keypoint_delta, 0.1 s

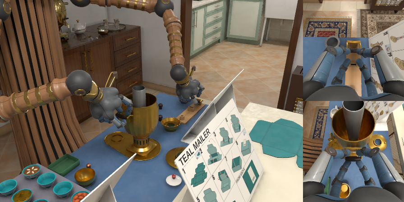R -134 563 1002, 37 75 55, 30 46 -83, 32, tips 0 -26 178, 26 0 178, -1 26 179, -26 1 179. L 222 714 1468, 36 75 56, 88 -47 6, 34, tips 0 27 179, 27 0 179, 0 -27 179, -27 -1 179. Base. Camera 1504, -1 45 89, 100 2 0

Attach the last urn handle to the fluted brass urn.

R493487490502503497499499504t500500500i500500500m500499500r502500500 L506513511505498498497502499i500500500m500500500r500500500 B500500500
